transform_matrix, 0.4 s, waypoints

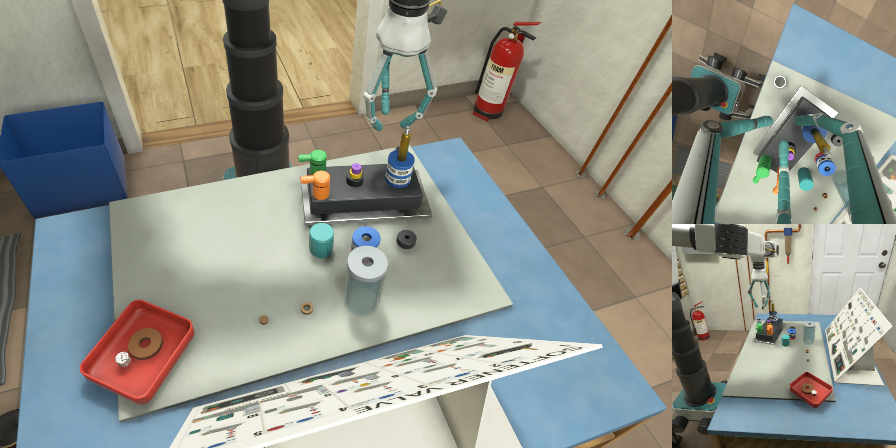R 412 181 952, 0 0 -100, 100 -9 0, 39, tips 0 -26 199, 22 13 199, -23 13 199. Base. Camera 1054 -147 1484, -61 23 -76, 30 95 5
matrix: 0.094 0.996 -0.002 0.412 0.996 -0.094 -0.003 0.181 -0.004 -0.002 -1.000 0.952; gripper: 0.039; thumb: 0.000 -0.026 0.199; index: 0.022 0.013 0.199; middle: -0.023 0.013 0.199
base: 0.000 0.000 0.000

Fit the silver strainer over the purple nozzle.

matrix: 0.096 0.995 0.000 0.374 0.995 -0.096 0.002 0.240 0.002 -0.001 -1.000 0.857; middle: -0.022 0.014 0.199
